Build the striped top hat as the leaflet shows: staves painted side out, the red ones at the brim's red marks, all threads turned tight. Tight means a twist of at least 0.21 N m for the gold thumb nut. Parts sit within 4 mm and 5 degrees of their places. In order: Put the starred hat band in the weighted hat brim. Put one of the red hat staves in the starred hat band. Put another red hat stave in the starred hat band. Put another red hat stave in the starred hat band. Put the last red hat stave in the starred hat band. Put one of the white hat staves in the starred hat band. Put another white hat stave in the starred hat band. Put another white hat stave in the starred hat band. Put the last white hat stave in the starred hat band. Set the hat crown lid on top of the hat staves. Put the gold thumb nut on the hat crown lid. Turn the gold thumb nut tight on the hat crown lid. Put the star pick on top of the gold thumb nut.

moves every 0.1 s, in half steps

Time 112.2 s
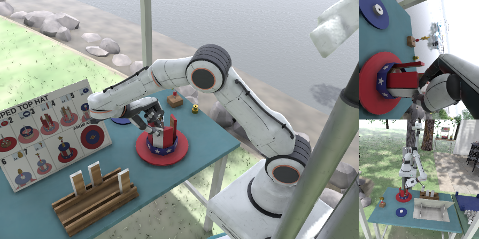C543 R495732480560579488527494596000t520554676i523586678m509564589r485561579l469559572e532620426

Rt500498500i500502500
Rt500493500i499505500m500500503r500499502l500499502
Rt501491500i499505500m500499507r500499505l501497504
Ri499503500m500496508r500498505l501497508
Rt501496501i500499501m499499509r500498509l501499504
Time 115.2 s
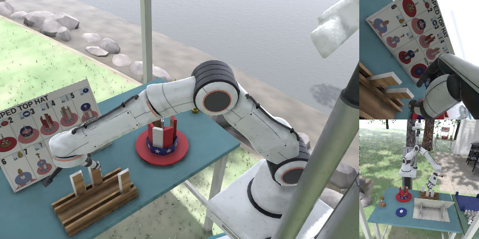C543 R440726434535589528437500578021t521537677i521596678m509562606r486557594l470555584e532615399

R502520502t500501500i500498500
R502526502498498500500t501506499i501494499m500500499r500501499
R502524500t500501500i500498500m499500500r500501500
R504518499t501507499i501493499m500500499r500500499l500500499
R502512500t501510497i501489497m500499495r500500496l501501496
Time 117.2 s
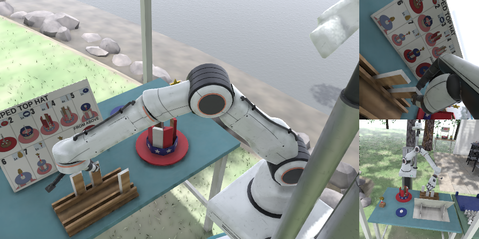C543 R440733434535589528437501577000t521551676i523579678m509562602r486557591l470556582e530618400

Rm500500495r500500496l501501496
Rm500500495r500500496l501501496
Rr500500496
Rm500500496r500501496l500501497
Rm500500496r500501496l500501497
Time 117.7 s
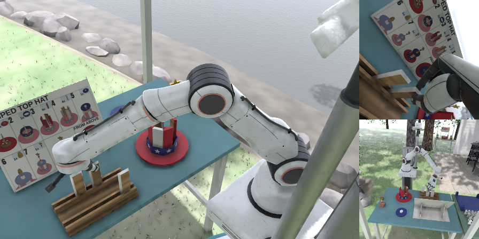C543 R440733434535589528437501577000t521552676i523579678m509562596r486557585l470557577e530618400

R504492499
R504472499m500500496r499501496l500501497
R502452502
R505444505500494500500m500501496r499501497l500501498
R510444517500488500500r500502498
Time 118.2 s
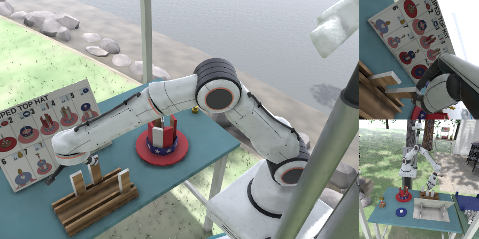C543 R441724435534589529434501575000t521552676i523579678m509563591r486558580l469559573e534614400

R523446545500478502500
R535450574500470502500
R545462590500472502500m500501499r499502499l500500499
R550472598502474502500
R553480600503476504500
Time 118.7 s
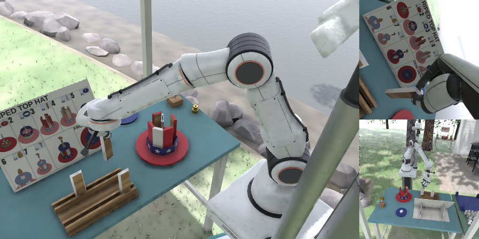C543 R450714458525589538417499556000t521552676i523579678m509564589r485561579l468559572e551602408

R557482601503478504500
R561486598503482504500
R564488596503484506500
R570492591501486506500
R579496588501486506500
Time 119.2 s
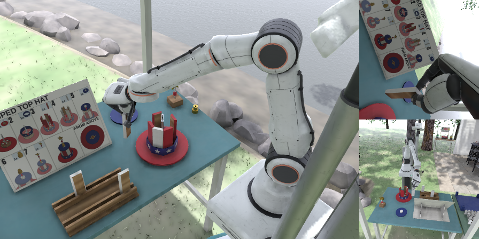C543 R467712485514590542409495541000t521552676i523579678m509564589r485561579l468559572e567596414

R584504577502486502500
R583512561502488498500
R566518537499490496500
R546520514499492496500
R529518502
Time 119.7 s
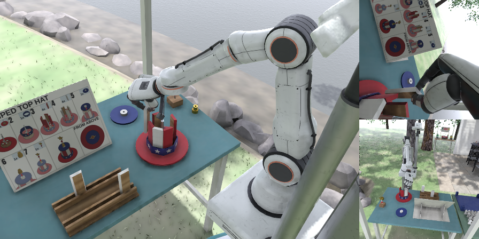C543 R484718496511590543405496531000t521552676i523579678m509564589r485561579l468559572e575594416

R514512498
R506504497
hold
hold
hold
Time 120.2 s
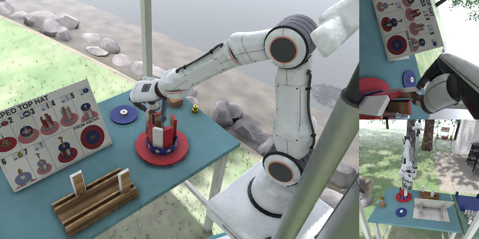C543 R485720496511589544405496532000t521552676i523579678m509564589r485561579l468559572e575594416

hold
hold
R500492500
hold
hold
hold
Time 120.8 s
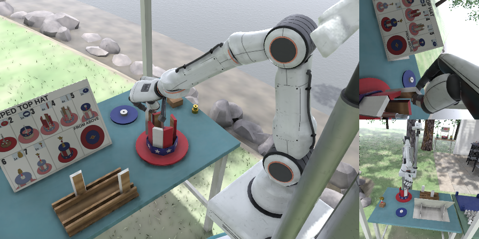C543 R485719496511589544405496531000t521552676i523579678m509564589r485561579l468559572e575594416

R504496497498500500500
R508498497
R508500497498498498500
R508502497
R510502499498500498500
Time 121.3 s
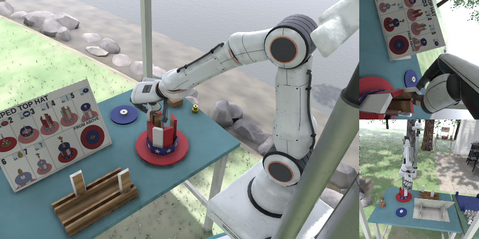C543 R486721495511590542405498531000t521552676i523579678m509564589r485561579l468559572e576594416

R510502499496500499500
R506504499
R502506500
R502506500
R502504500
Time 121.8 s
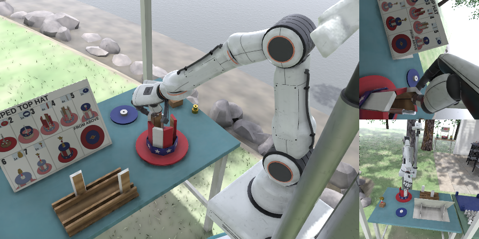C543 R487724495512591541405499531000t521552676i523579678m509564589r485561579l468559572e575594417

R502504500
R500504500
R502506500
R502506498
R502504498
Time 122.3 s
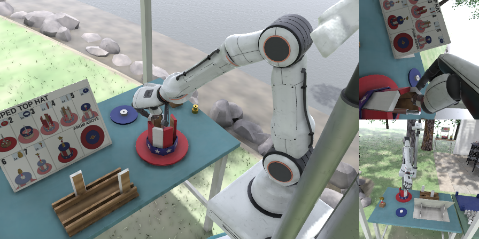C543 R487727495512591541405499531000t521552676i523579678m509564589r485561579l468559572e573595419

R500504500
R500506500
R500506500
R502506498
R502506498
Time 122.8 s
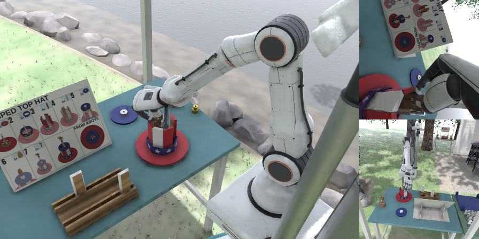C543 R487730495512591541405499531000t521552676i523579678m509564589r485561579l468559572e571595420

R502504500
R500506500
R500504498
R502494498
hold
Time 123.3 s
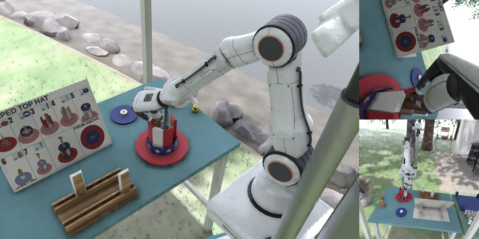C543 R487731495512591541405498531000t521552676i523579678m509564589r485561579l468559572e570596421

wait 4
Rt502514496i502488496
Rt501505499i501496499
Rt500499500i500501500
Ri500501500
Rt500498500i500501500
Rt500498500i499502500
Rt500494500i499506500m500499502r500499502l500499502
Rt501494500i499508500m500501505
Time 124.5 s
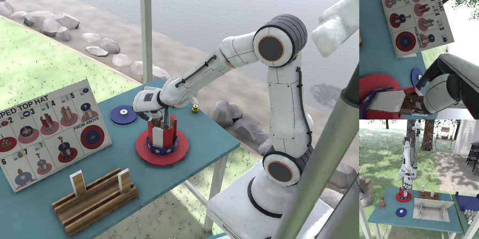C543 R487731495512591541405499531004t521548676i522583678m509564589r485561579l468559572e570596421

Rt500496500i499506500m500499507r500497509l501499506
Rt500499500m500498511r500498506l502496506
Rr501497506l502498508
R502482498m499501505r501498505
R500466498t500497500i499502500m499500503l500501504
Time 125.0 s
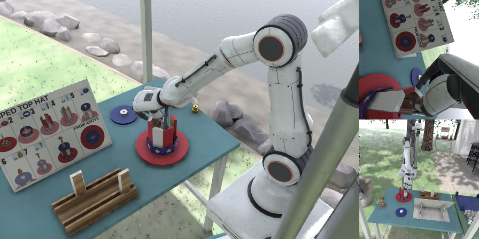C543 R487730495512591541405499531010t521544676i522589678m509562602r486557589l470556582e571596420

R500456498502502502500t500492500i499508500m499500503r500500503l500500503
R493456495502506502500t500491500i499509500r499500502
R472452474505514503500i500507500m500500502r499501502
R448450449507520507500r500501502
R435460428507520505500i501501500l501500500
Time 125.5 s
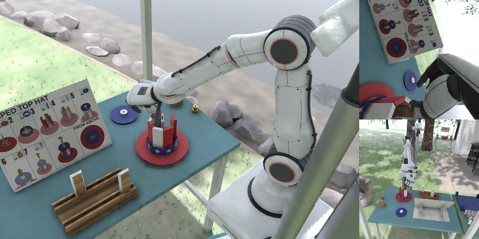C543 R481718490512590543408494540024t521535676i522598678m509562605r486557593l469556585e574594414

R428472419504518501500
R425482416502516498500
R425486416500514498500i499500500
R425488414498514498500
R425490412498514498500
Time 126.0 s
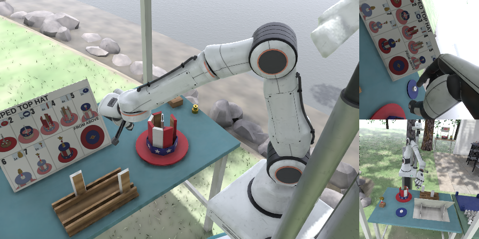C543 R461714466520589541416493554024t521535676i522598678m509562606r486557594l470556585e562597409

R427492413497512496500
R427494415497512496500
R427498413496514499500
R431502413496516499500
R432506417498516498500
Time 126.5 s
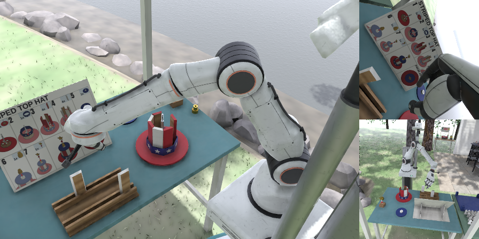C543 R441714441528589536425497566024t521535676i522598678m509562606r486557594l470556585e543607402

R434512419498518500500
R441526428498520498500
R454536444498520498500
R473542469498514498500
R493536491500506500500
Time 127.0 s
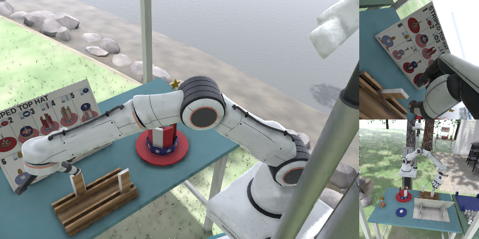C543 R427722424536589529437500578024t521535676i522598678m509562606r486557594l470556585e524624395

R502520500
hold
hold
R504508499498498500500t500502500i499497500
R506522499t500505500i499495500
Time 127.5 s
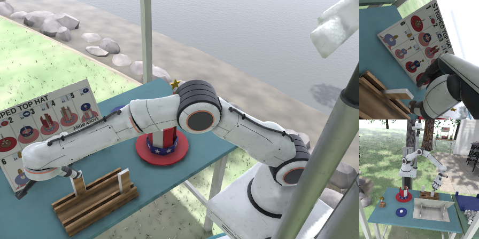C543 R427726423536589528437500578024t521535676i522598678m509562606r486557594l470556585e523626395

R506526499498498500500i500495500
R504524499t500504500
R502520502i500495499
R502514500t501507499i501490498m500500497r500500497l500500497
R502504500t500501500i500498500m500499500r499500500l500499500
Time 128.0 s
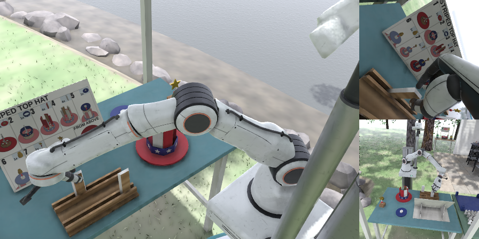C543 R427733424536589528437501577013t521541676i522589678m509562605r486557593l470556584e522628395

Ri500503500m500500501r500500501l500500501
Rm499500502
Rt500501500i501498500r500500501
Rt500504500i500497500
Rt500505500
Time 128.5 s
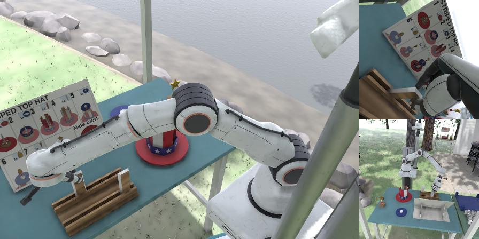C543 R427733424535589528437501577011t522543676i523589678m508562606r486557594l470556585e522628395

Rt500504500i500497500
Rt500504500
Rt500504500i501497500
Ri501496500
Rt500504500
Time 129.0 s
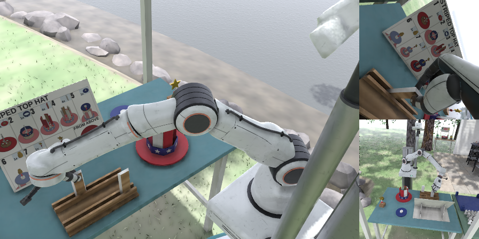C543 R427733423535589528437501577003t522549676i524585678m508562606r486557594l470556585e522628395

Rt500504500i500497500
Ri500496500
Rt500504500
Rt500505498i500495498m500500499r500500499l501500499
Rt501512496i501489496m500500495r500500496l501500496
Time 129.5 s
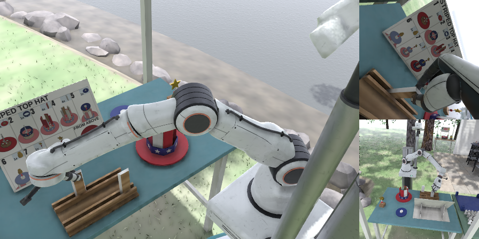C543 R427733423535589528437501577000t522552677i524582678m508562605r486557594l470556585e522628395

Rt502518493i502484493m501500495
Rm501500495r500500496l501501496
Ri502484494m501500496r500500496l501501496
Rm500500496r500500496
Rm500500496r500501496l500501497
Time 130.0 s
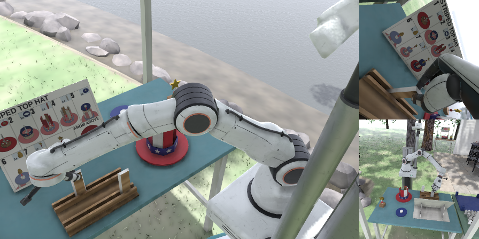C543 R427733424535589528437501577000t522554676i523581677m509562598r486557587l470557579e522628395

Rm500500496r500501496l500501497
Ri503483494m500500496r500501496l500501497
Rm500500496r500501496l500501497
R504496499m500500496l500501497
R504498499t501516495m500501496r499502498
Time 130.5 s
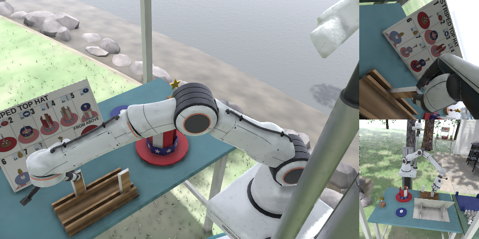C543 R427733424535589528437501577000t522554676i523581677m509563592r486558582l469558574e522628395

hold
R504496499
Rr500502498l500501499
hold
R502484500
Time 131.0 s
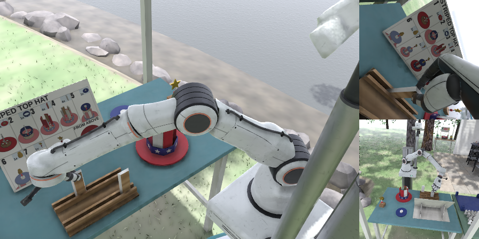C543 R427733423535589528437501577000t521554676i523581677m509564590r486561579l469560572e522628395

R502464502
R504448501500502500500
R508444503500506502500
R524446511500516502500
R548448525500528502500
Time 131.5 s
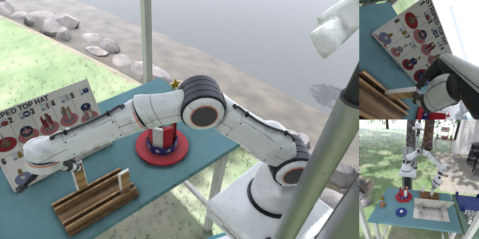C543 R431721425536590525444500583000t521554676i523581677m509564590r486561579l469560572e525623396

R566452537500538500500
R577460544500546500500
R583470547500550498500
R583478547502550498500
R583482545502550498500
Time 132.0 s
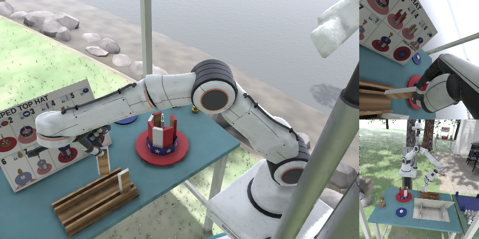C543 R452713436541591507484499599000t521554676i523581677m509564590r486561579l469560572e532616401

R583484545499552496500
R583486543499552496500
R583490543499554496500
R581490541499554496500
R578492539497554496500
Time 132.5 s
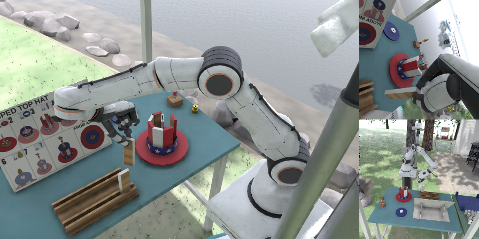C543 R473710446540591485533501594000t521554676i523581677m509564590r486561579l469560572e536612410

R580494539497554494500
R580496539497554494500
R578498537497554492500
R574496538497554492500
R572498540497554492500
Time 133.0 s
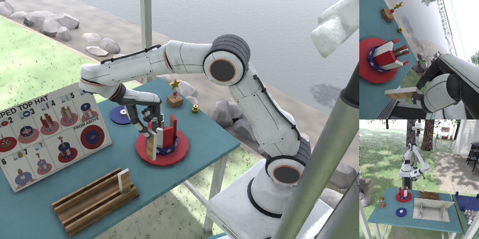C543 R492709455529589464576502566000t521554676i523581677m509564590r486561579l469560572e541610420

R575500542499556492500
R573502544499556492500
R569502547499554492500t503517494
R568504553499554492500
R565506557503552492500
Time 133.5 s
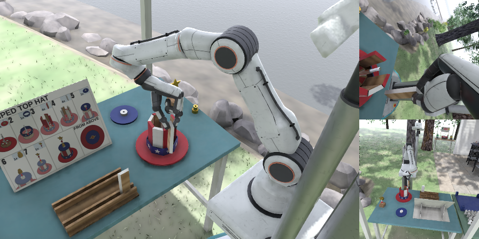C543 R509711468512587453598497518000t521554676i523581677m509564590r486561579l469560572e547610433

R560506566505552493500
R551508572507550495500
R537514574508546497500
R516520566505540503500
R499526549501530506500
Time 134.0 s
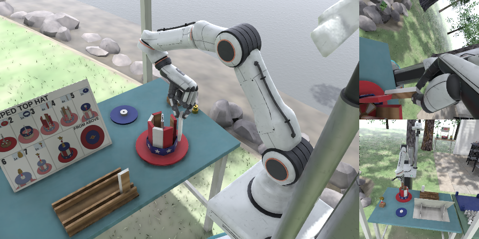C543 R517715487492589456597496475000t521554676i523581677m509564590r486561579l469560572e552615448

R488528526501516506500
R485522510501506504500
hold
hold
hold
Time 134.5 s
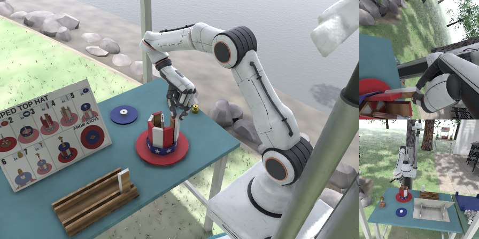C543 R514719489489589456595497470000t521554676i523581677m509564590r486561579l469560572e551619452

hold
hold
R500498498
hold
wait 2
R498498500
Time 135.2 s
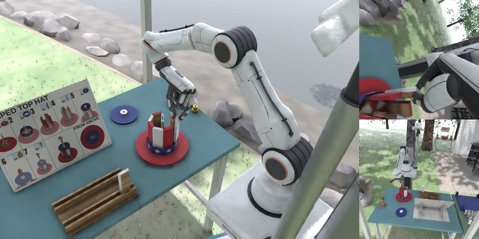C543 R514720489488589456595497470000t521554676i523581677m509564590r486561579l469560572e551619452

R494500501500502500500
R492502499500504498500
R492502499
R492502501500502498500
R492502501500502498500
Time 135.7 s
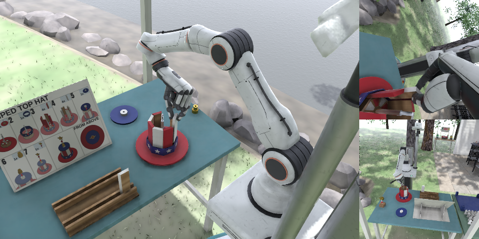C543 R511721490489589456594495468000t521554676i523581677m509564590r486561579l469560572e549622454

R494502501500502498500
R496502501
R500506500
R502508500
R504508499
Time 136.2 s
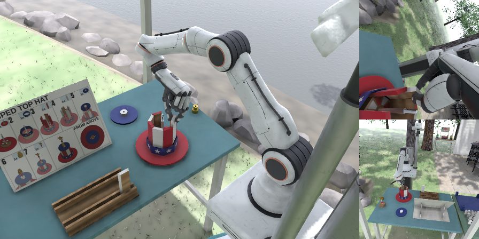C543 R510723490490589456594495467000t521554676i523581677m509564590r486561579l469560572e548624455

R502508500
R502508500
R502508500
R502508498
R502506498
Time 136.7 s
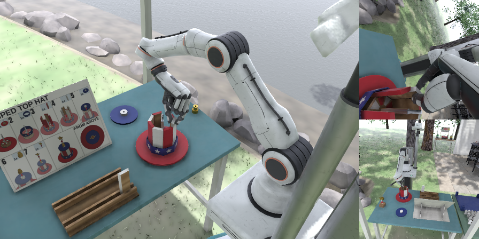C543 R510727490489589456594495467000t521554676i523581677m509564590r486561579l469560572e547625455

R502506500
R502508500
R502508500
R502508500
R502508500
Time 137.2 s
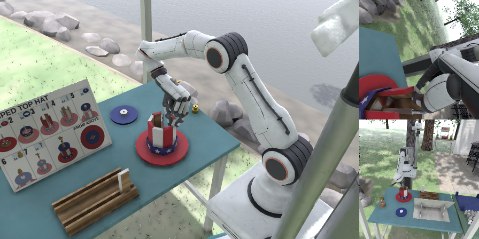C543 R510730490489589456594495467000t521554676i523581677m509564590r486561579l469560572e547626456

R502506500
R502506500
R502506500
R502496500
hold
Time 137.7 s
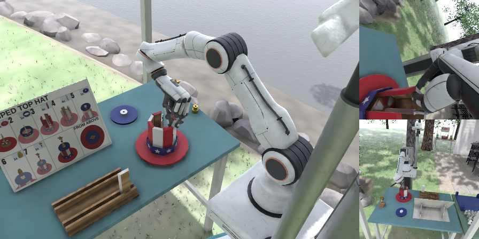C543 R510731490489589456594495467000t521554676i523581677m509564590r486561579l469560572e547626456

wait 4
Rt503513496i502487496
Rt501505499i500495499
Rt500499500i500501500
Rt500499500
Rt500498500i500502500
Rt500498500i500502500
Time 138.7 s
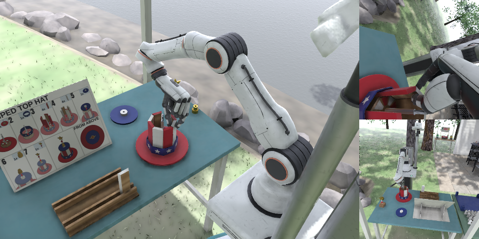C543 R510731490489589456594495467001t521551676i523584678m509564589r486561579l469560572e547626456

Rt500494500i499505500m500500502r500499501l500499501
Rt501494500i499505500m500497505r500498506l501498505
Rt501494500i499503500m500498510r500498505l501496506
Ri499501500m500499506r500498509l501497507
R502494498i499500500m500500504l500499503
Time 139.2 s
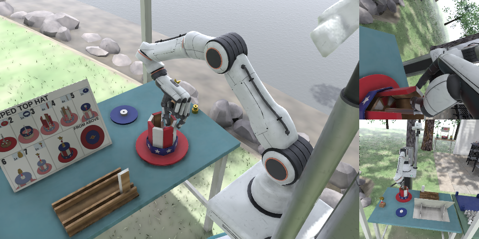C543 R510731490489589456594495467009t522544676i522589678m509561598r486558587l469556579e547626456

R502476498m500500503r500500505l501500502
R502452498t500497500i500503500r500500503l501500502
R501442480500508502500t500491500i500509500m499500503r500500503
R497444454499514504500m499500503l500500502
R484452430497518507500i499506500m500500503r500499502l500500503
